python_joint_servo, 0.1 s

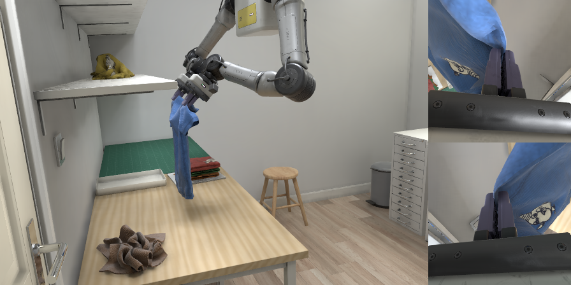R joints 35 41 -86 128 -8 -86 -2, 380 -131 441, 70 0 -71, -71 1 -70, 3. L joints 4 29 -51 127 -17 -82 -32, 378 120 442, 71 0 -71, 71 0 71, 3. Torso joints 764. Base. Camera 604 1384 576, -24 -95 -22, -96 26 -6
right.servo_j([0.602, 0.709, -1.499, 2.227, -0.133, -1.507, -0.041])
right.gripper.move(0.003)
left.servo_j([0.077, 0.502, -0.896, 2.221, -0.290, -1.423, -0.559])
left.gripper.move(0.003)
torso.move(0.764)
base.move(0.000, 0.000, 0.000)

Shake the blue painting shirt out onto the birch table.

right.servo_j([0.596, 0.708, -1.507, 2.203, -0.184, -1.485, -0.030])
right.gripper.move(0.000)
left.servo_j([0.072, 0.504, -0.902, 2.190, -0.335, -1.371, -0.538])
left.gripper.move(0.000)
